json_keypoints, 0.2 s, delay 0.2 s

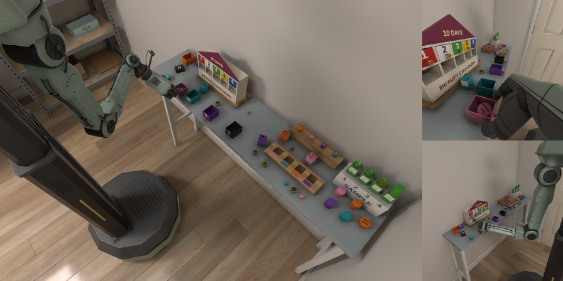R 522 106 34, 53 1 -85, 2 -100 0, 32, tips 19 21 149, 19 91 150, 8 52 89, -14 48 79. Base. Camera 72 -767 1008, 34 44 -83, 77 -63 -2
{"arm": {"points": [458.4, 104.8, 135.3, 521.8, 132.1, 33.9, 522.9, 80.5, 33.8], "thumb": [19.4, 21.0, 148.8], "index": [19.4, 91.0, 150.3], "middle": [8.4, 52.4, 89.1], "ring": [-13.8, 48.1, 79.2]}, "base": [0.0, 0.0, 0.000]}

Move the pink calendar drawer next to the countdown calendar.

{"arm": {"points": [458.4, 104.8, 135.4, 522.0, 123.4, 33.9, 522.7, 89.2, 33.8], "thumb": [20.1, 28.1, 148.0], "index": [20.1, 80.3, 148.6], "middle": [8.4, 52.5, 88.8], "ring": [-13.8, 48.7, 78.9]}}
